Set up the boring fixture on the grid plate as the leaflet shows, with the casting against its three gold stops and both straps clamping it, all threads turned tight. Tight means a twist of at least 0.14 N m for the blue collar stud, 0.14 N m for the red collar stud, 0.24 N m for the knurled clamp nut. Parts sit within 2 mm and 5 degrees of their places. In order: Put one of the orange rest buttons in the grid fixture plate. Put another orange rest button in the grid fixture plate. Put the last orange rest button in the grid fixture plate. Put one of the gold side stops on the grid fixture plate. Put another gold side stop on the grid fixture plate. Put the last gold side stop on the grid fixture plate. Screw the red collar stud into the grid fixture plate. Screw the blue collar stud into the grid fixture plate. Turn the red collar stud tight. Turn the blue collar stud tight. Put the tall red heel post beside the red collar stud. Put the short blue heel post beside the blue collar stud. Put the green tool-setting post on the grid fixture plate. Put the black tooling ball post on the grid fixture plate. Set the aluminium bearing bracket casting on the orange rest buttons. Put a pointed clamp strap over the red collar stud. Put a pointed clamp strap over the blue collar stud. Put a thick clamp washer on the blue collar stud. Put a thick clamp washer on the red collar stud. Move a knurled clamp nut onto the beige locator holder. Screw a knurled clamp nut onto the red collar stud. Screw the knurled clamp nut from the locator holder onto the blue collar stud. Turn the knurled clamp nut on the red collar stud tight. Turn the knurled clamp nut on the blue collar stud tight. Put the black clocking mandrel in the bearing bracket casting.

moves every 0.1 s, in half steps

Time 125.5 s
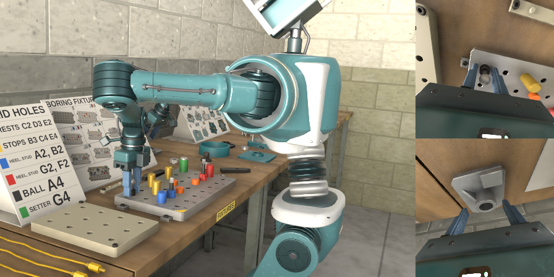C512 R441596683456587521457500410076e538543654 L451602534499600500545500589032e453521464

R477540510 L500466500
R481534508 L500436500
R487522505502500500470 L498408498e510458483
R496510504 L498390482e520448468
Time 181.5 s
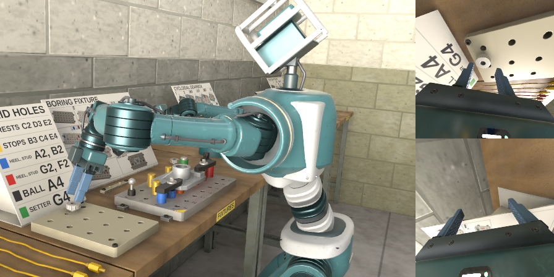C512 R442580653420549535544587478100e554563662 L421595502476596483562501422049e465538443

R551478512 L499496506534446464500
R568476503498498496500 L497494506536446468500
R567490495496482485500 L498498504526440479500
R555510490491464471460 L496502504515436492500e502502496
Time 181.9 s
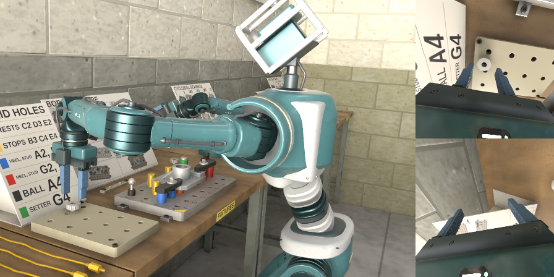C512 R453577653421553530548585479100e565560666 L420594503498600498586501449049e465540442

R548524487490452459460 L498506502504430498500
R544530483491446455460 L500504500500428500500
R544534481495442453462 L500506500500426500500
R546536485501440452500 L500506500500426500500e500492502
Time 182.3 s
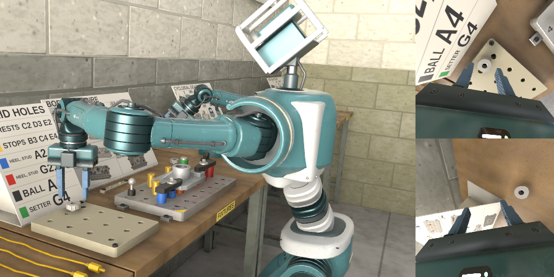C512 R464584649439579496579561503063e570555667 L420596503500600500600500504049e465540442

R544540487507440453500 L500506500500426500500
R542542488511440453500 L498504500500426500500
R535546494517442454500 L500504500500426500500
R526546499523442456500 L500504500500428500500
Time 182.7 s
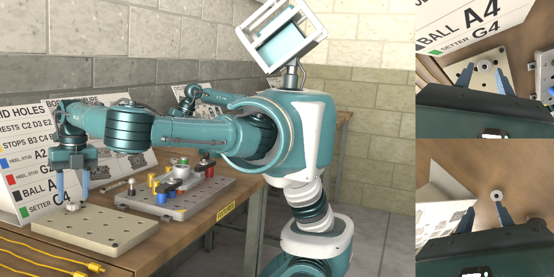C512 R472593648473595486585530543048e562553666 L420596503500600500584500554049e465539442

R518550502527442459500 L500504500500440500500
R511548507528444463500 L500504500500456500500
R507542507523458474500 L500502500500476500500
R503534506518474486500
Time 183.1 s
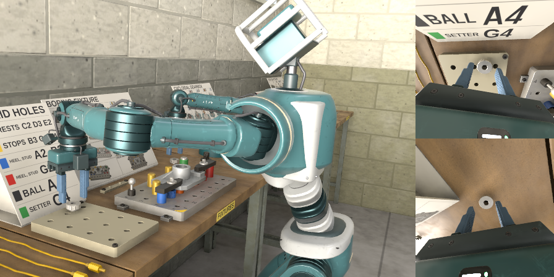C512 R475602649499600498569503573048e549553662 L420597503500600500566500575049e465540442

R502520504509488493500
R500508500
hold
hold
hold
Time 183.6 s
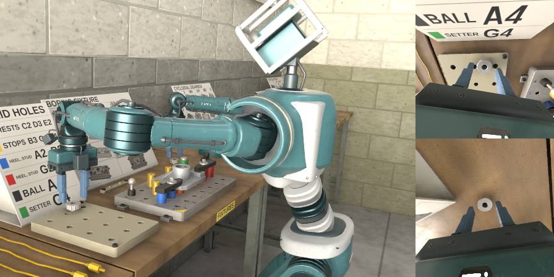C512 R475604649501600500566499575048e548554662 L420597503500600500566500575049e465540442

R500514500 L500512498
R500526500 L500524498
R500530500 L500530500
R500524500502500500478 L500524500500500500478
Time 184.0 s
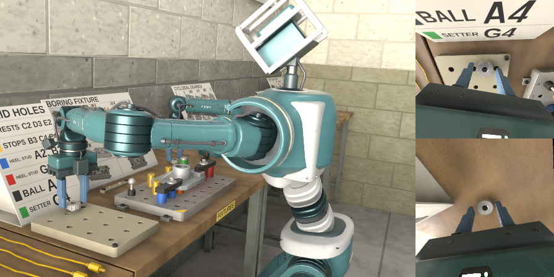C512 R475608649501600500566499575048e548555662 L420601503500600500566500575049e464541442

R500514500 L500514500
R500504500500500502500
hold
hold
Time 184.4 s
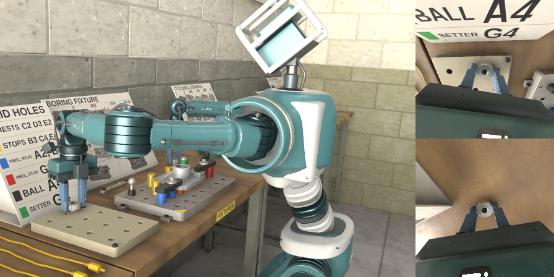C512 R475609649500600500566500575035e548556662 L420603503500600500566500575036e464541442

hold
R500498500 L500496500
R500486500500496500500 L500484500500496500500
R500466498500490500500 L502466502500488502500e502484500
R503432492500474500500 L511436505500470502500e504472500
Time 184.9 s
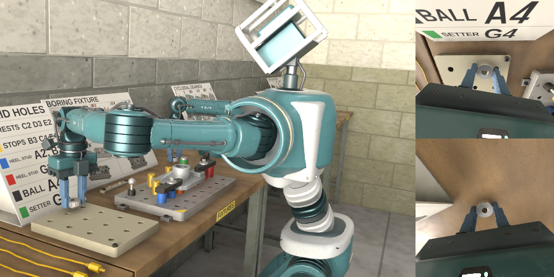C512 R475606649500600500564500577035e548555662 L420600503499600500563500577036e465540442

R508406483500456500500e496456502 L527412513500452500500
R517396460500444500500 L555414530500440500500
R527400437500438500500 L584432545500434500500
R536424411500436498500 L603462554500432498500
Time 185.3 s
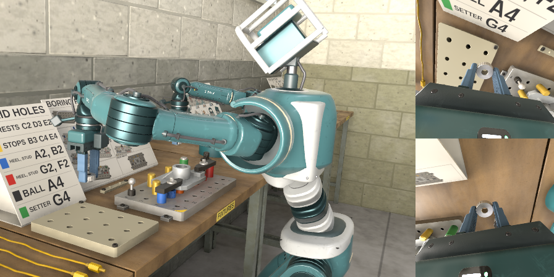C512 R478586641500600501532500595035e548546662 L431583509498600500528501596036e466534442

R542450396500436498500 L610484558500432498500
R545476382500436498500 L616498561500430498500
R547490380500436500500e479488490 L616500561502430500500e486474533
R549498381498436500500e475474485 L614500561502432500500e483466544
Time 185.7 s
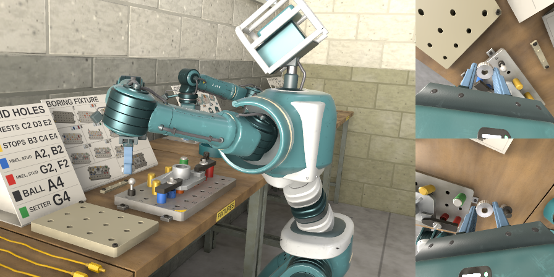C512 R487580618500600501486499599035e545543661 L454582521498600499479500598036e464530446

R550500379498436498500e466474480 L614500561502432498500e480460558
R548502378498438498500e449486470 L608502558502436498500
R548502378498438500500e440490461 L595506553502442498500
R545502386498442500500 L561518533502460498500
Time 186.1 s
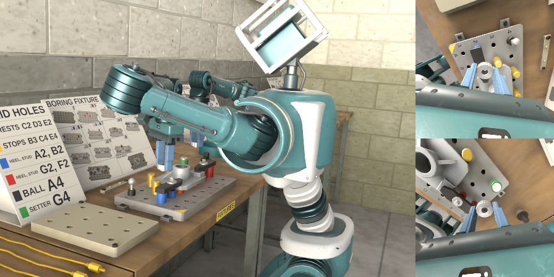C512 R497580593500600501444499583035e536539655 L476582532498600499438500579036e460522459

R541504400498448500500 L527526515500478498500
R525516434500464500500 L508520505
R509526471500480500500 L502508502
R503522494
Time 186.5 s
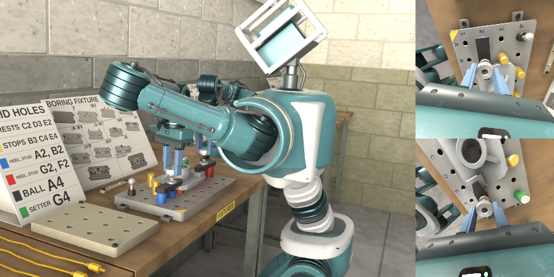C512 R502582579500600501423499564035e527540648 L480586534499600499431500572036e458522463

hold
hold
hold
hold
R498504500 L500506502
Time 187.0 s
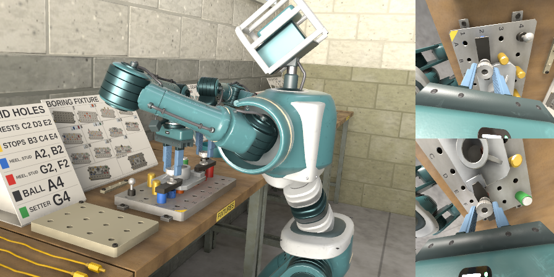C512 R502584579500600501423499564035e527541648 L479586534499600499431500572036e458522463

R498510500 L500512502502500500500
R498514500498500498500 L500516502
R500514500 L500514500
R500508500500500500500
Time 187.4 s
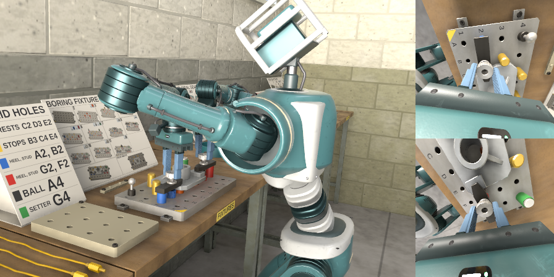C512 R502586579501600500423500564036e527542649 L479589534499600500431499572036e458523463

hold
hold
R500502500500546500500 L500502500500546500500
R500502500500592500500 L500502500500592500500
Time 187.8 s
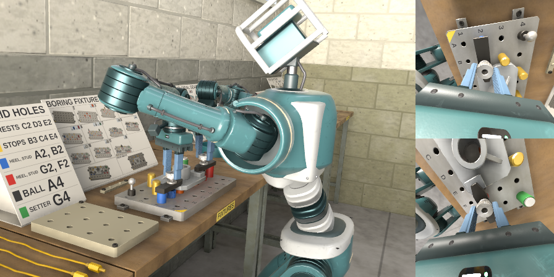C512 R502586579500600501430500572035e527542649 L479589534499600500439500579036e458524463

R500502498500616500500e504482500 L500502500500616500500e496514502
R500502498500616500500 L500502500500618500500
R500502498500618500500 L500502500500618500500
R500502498500618500500 L500502500500618500500e496514502
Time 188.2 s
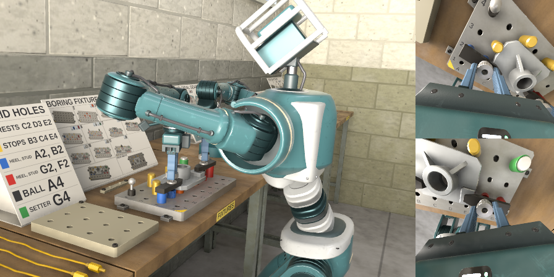C512 R502586579500600501506499600035e528539649 L479589534499600500517500598036e457527463

R500502498500616500500 L498502500500618500500
R498502498500616500500 L498502500500618500500
R498502498500616500500e502478498 L498502500500616500500e498510502
R498502498500616500500 L498502502500618500500
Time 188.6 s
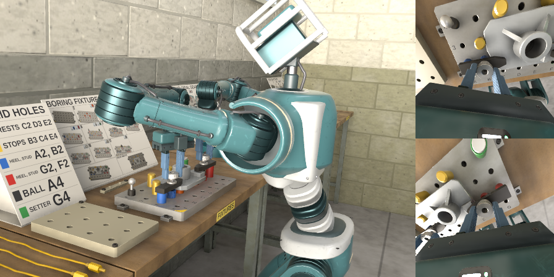C512 R502586579500600501578500563035e528535649 L479589534499600500584501554036e456530463

R498502498500618500500 L500502502500618500500
R498502498500616500500 L500502502500616500500
R498502498500616500500e502478496 L500502502500618500500e496512500
R498502498500618500500 L498502502500618500500
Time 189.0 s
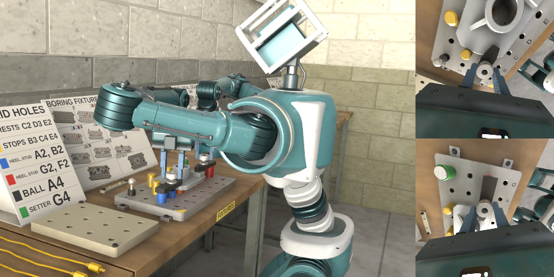C512 R502587579500600501599500484035e529531648 L479589534499600500596501473036e455532463

R498502498500618500500 L500502502500618500500
R498502498500618500500 L500502502500618500500e496514502
R498502498500616500500 L500502502500618500500
R498502500500616500500 L500502502500616500500e498508502
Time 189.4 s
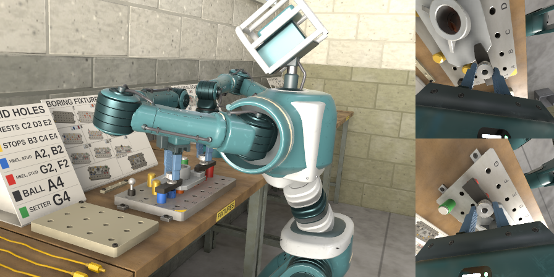C512 R502587579500600501554501416035e530527648 L479589534499600500544500410036e454535463

R498502500500616500500e507474495 L500502502500616500500
R498502500500616502500 L500502502500618500500
R498502500500618500500 L500502502500618498500
R498502500500618500500 L500502502500616500500e498510502
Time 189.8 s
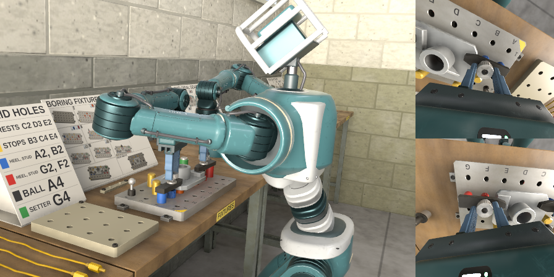C512 R502587579501600501474501403035e531522647 L479589534499600500463499407036e454537464

R498502500500618500500 L500502502500616500500
R498502500500616500500 L500502502500618500500
R498502500500616500500e505470489 L500502500500618500500e500510502
R498502500502600500510 L500504500500602500510
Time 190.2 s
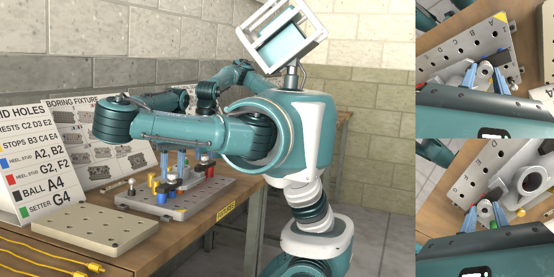C512 R502587579501600500411501455035e533517646 L479589534499600500406499466036e454539464

R498502500502524500509 L500502500500522500509
R498502500500440500500 L500502500500440500500
R500500500500394500500 L500500502500394500500e502486500
R502500500500384500500 L502500500500384500500
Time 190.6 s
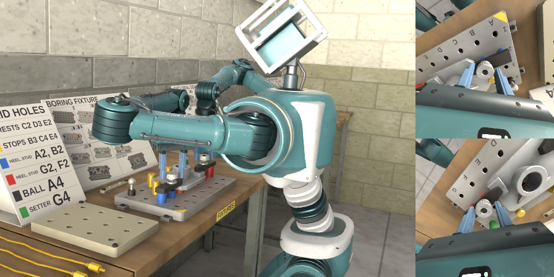C512 R502587579500600501422501437044e532519646 L479589534499600500415499447045e454539464

R500500500500382500500 L500500500500382500500
R500500500500382500500e495522508 L500500500500382500500
R500500500500384500500 L500500500500384500500
R500500500500384500500 L500498500500384500500e502484496
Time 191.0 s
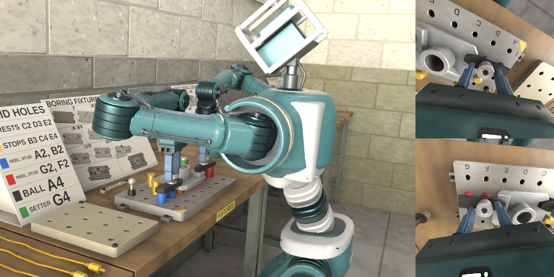C512 R502587579500600501494501400044e531524647 L479589534499600500482500402045e454537464

R500500500500384500500 L500500500500382500500
R500500500500384500500 L500500500500384500500
R500500500500384500500e496518504 L500500500500384500500e504488498
R500500500500382500500 L500500500500384500500
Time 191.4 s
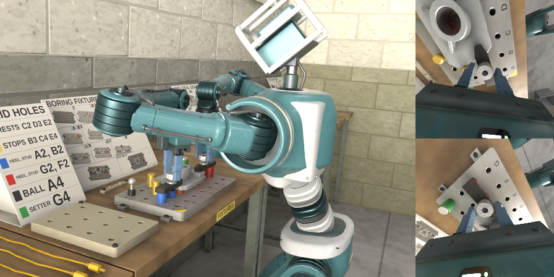C512 R502587579500600501570501429044e530528648 L479589534499600500562500421045e455534463

R500500500500384500500 L500500500500384500500
R500500500500384498500 L500500500500384500500e504484502
R500500500500382498500 L500500500500382500500
R500500500500382500500e496514500 L500498500500382500500
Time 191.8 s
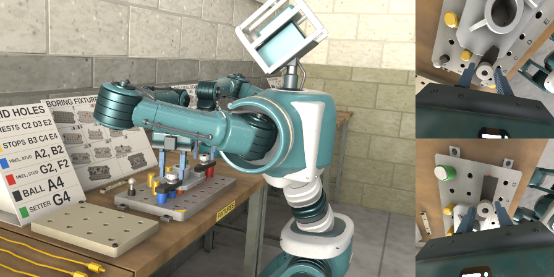C512 R502587579500600501600500505044e529533649 L479589534499600500600501493045e455531463

R500500500500384500500 L500500500500384500500
R500500500500384500500 L500500500500384500500
R500500500500384500500 L500500500500384500500e504484498
R500500500500382500500 L500500500500382500500
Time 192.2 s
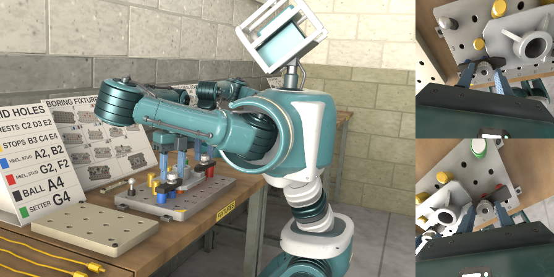C512 R502587579500600501564500577044e528536649 L479589534499600500573501569045e456529463

R500500500500382500500 L500500500500382500500
R500500500500384500500e498512500 L500500500500384500500e504486498
R500500500500384498500 L500500500500384500500
R500500500500384500500 L500498500500384500500
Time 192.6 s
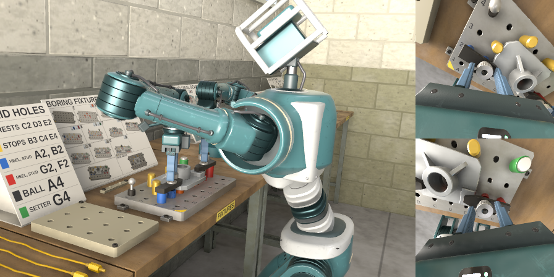C512 R502587579500600501485499599044e528540649 L479589534499600499497501600045e457526463

R500500500500384500500 L500500500500384500500e506480501
R500500500500390500500 L500500500500390500500
R500500500500428500500 L500500500500430500500
L500500500500472500500
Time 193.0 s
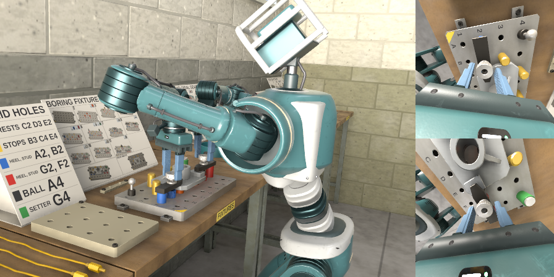C512 R502587579500600500424500565044e527543649 L479589534500600499433500574045e458523463

R500500500
R500498500500500500482 L500500500500500500482
hold
R500500500 L500500500
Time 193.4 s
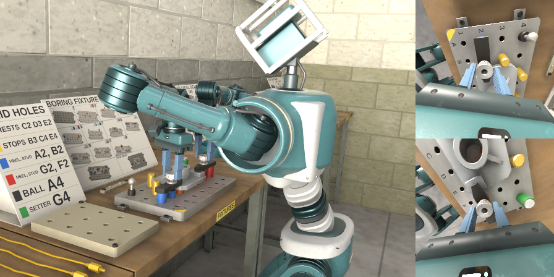C512 R502587579500600500423500563035e527543649 L479589534500600499431500572036e458523464

hold
hold
hold
R500500500500548500500 L500500500502546500500
R500500500500594500500e504480500 L500500500502592500500
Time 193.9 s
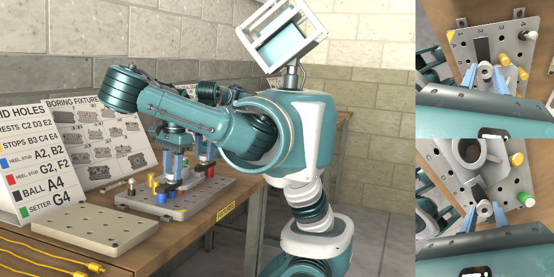C512 R502587579500600500424500566035e527543649 L479589534500600499433500574035e457524463

R500502500500614500500 L500500502500614500500
R500502500500616500500 L498500502500616502500
R500500500500616500500 L498500502502618500500e498510500
R500500500500616500500 L498500502502618500500
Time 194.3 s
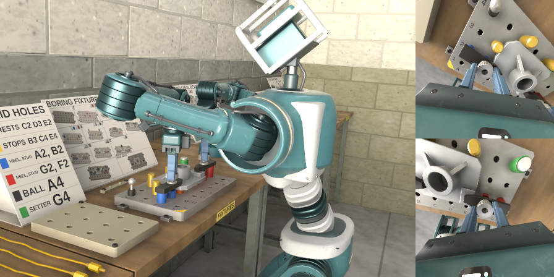C512 R502587579500600500506500600035e528539649 L480589534499600499517501598035e456527463

R500500500500618500500 L500500502500618500500
R500500500500616500500 L500500502500616500500
R500500500500616500500e502478498 L500500502502616500500e498512498
R498500500500616500500 L500500502502616500500
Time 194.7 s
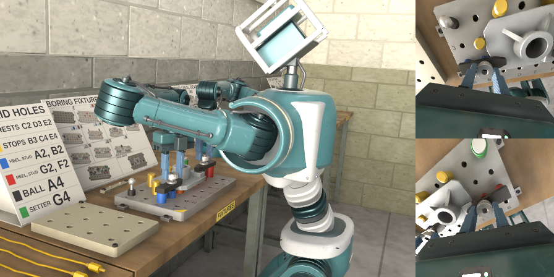C512 R502587579500600501578500563035e529536649 L479589534499600500585501553035e456530463

R498500500500618500500 L500500504500618500500
R498500500500618500500 L500500504500618500500
R498500500500618500500e502478496 L500500504500618500500e498510500
R498500498500616500500 L500500502502616498500
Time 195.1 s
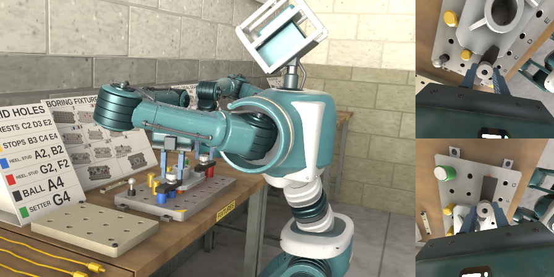C512 R502587579500600501599500484035e529532649 L479589534499600499596501472035e455533463

R498500498500618500500 L500500502502616498500
R498500500500618500500 L500500502500618500500e498508504
R498500500500616500500 L500500502500618500500
R498500500500616500500e505474494 L500500502500616500500
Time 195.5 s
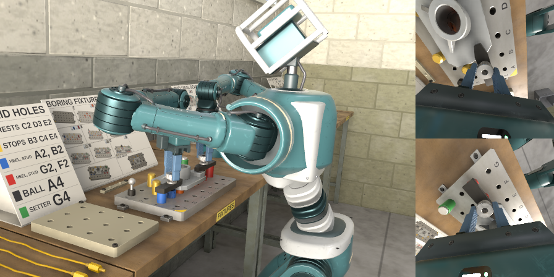C512 R502587579501600501555501416035e530528648 L479589534499600500544500410035e454535463

R498500500500618500500 L500500502500618500500
R496500500500618502500 L500500502500618500500
R496500500500616502500 L500500502500616498500e500508504
R496500500502618500500 L500500502500616500500
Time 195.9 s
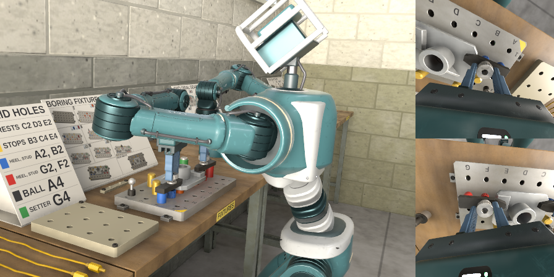C512 R502587579501600501474501403035e531523647 L479589534499600500463500407035e454537463

R498500500502618500500 L500500502500616500500
R498500500500616502500e507470491 L500500502500616500500
R498500500500616502500 L500500500500616500500
R498500500500602500510 L500500500500602500510
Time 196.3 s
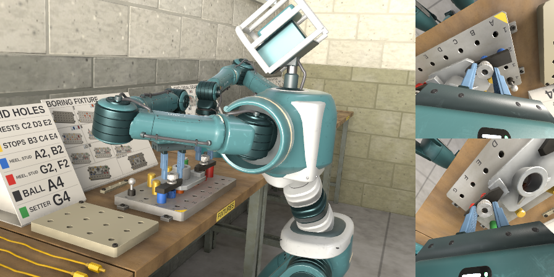C512 R502587579501600501416501445035e533517646 L479589534499600500411499455035e454540464

R498500500500526500509 L500500500500526500509e502498504
R498500502500438500500 L500500500500440500500
R500500502500392500500 L500500500500392500500
R500500500500384500500e493520505 L500500500500382500500e502488500
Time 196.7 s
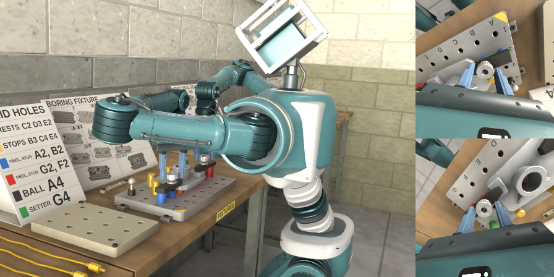C512 R502587579501600501416501445044e532520646 L479589534499600500410499456044e454539464

R500500500500384500500 L500500500500384500500
R500500500500382500500 L502500500500384500500
R500502500500384500500 L500500500500384500500e502488498
R500502500500384500500 L500500500500384500500
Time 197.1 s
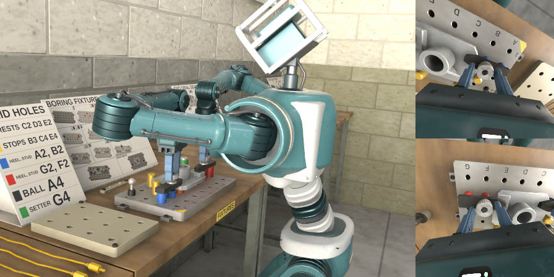C512 R502587579501600501495501400044e531524647 L479590534499600500483500401044e454537464

R500500500500384500500e497518506 L500500500500384500500
R500500500500384500500 L500500500500384500500
R500500500500384500500 L500498500500384500500e502486498
R500500500500384500500 L500500500500384500500
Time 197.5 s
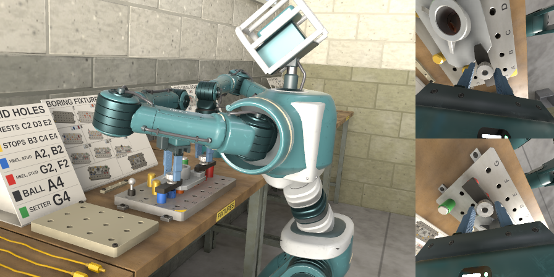C512 R502587579500600501570501429044e530529648 L479589534499600500561501421044e454535463

R500500500498384500500 L500500500500384500500e504482500
R500500500500382500500 L500500500500384500500
R500500500500382500500 L500500500500382500500
R500500500500382500500e496514500 L500500500500382500500
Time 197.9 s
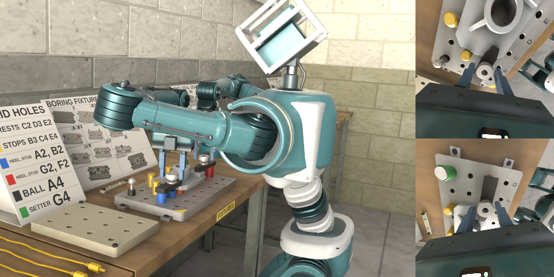C512 R502587579500600501600500505044e529533649 L479589534499600500600501493044e455532463

R500500500500384498500 L500500500500384500500
R502500500500384500500 L500500500500384500500e504484498
R500500500500384500500 L500500500500384500500
R500500500500384500500 L500500500500382500500
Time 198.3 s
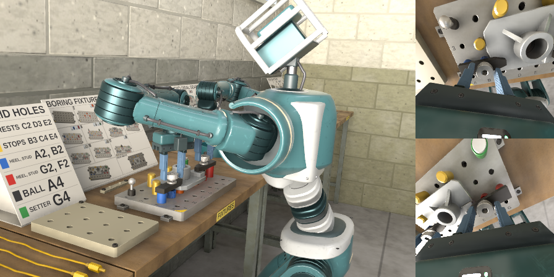C512 R502587579500600501563500578044e528537649 L479589534499600499572501570044e456529463

R500500500500384500500e496512500 L500500500502384500500e506484501
R500500500500382500500 L500500500502384500500
R500500500500384500500 L500498500500384500500
R500502500500384500500 L502500500500384500500
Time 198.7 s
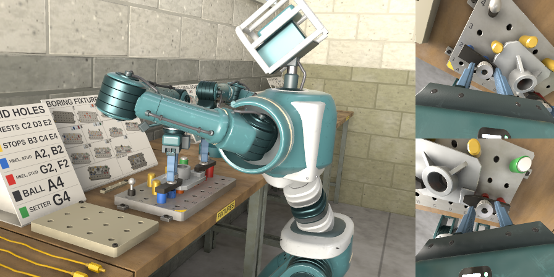C512 R502587579500600500485500599044e528540649 L479589534499600500497500600044e456526463

R500500500500384500500 L500500500500384500500e506482501
R500500500500392500500e496506496 L500500500500392500500
R500500500500430500500 L500500500500430500500
R500500500500472500500 L500500500500472500500
